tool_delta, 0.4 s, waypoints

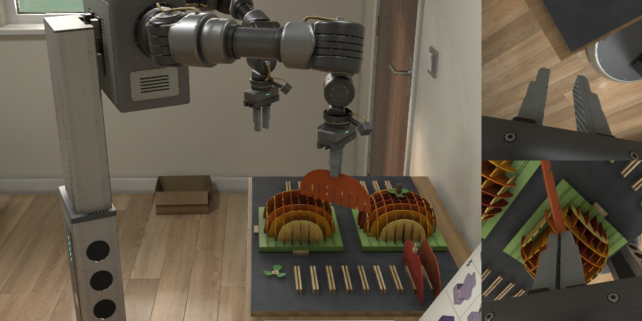R 222 660 1500, 0 100 0, -59 0 -81, 1. L 54 703 1951, 0 100 0, -69 0 -72, 26. Base. Camera 888, -1 39 92, 100 2 0

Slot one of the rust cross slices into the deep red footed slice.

R404471500500500447499 L500500500500500500500 B500500500
